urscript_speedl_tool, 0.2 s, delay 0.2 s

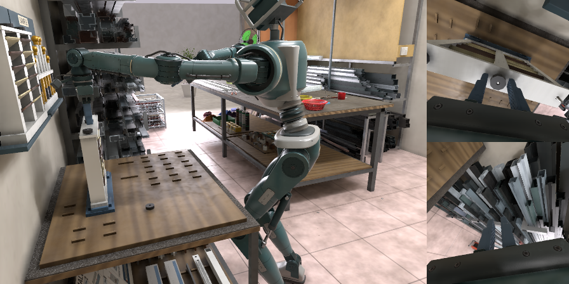R -214 178 1592, -81 57 15, -56 -82 11, 13. L -442 235 1057, -1 100 1, -44 -1 90, 39. Base. Camera 532, -1 30 95, 100 3 0

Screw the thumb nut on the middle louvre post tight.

speedl(in_tool([0.000, 0.000, 0.000, 0.00, 0.00, 0.00]), a=5) # right
rq_move(225) # right
speedl(in_tool([0.000, 0.002, -0.002, -0.01, -0.02, -2.08]), a=5) # left
rq_move(165) # left
set_base([0.000, 0.000, 0.00])
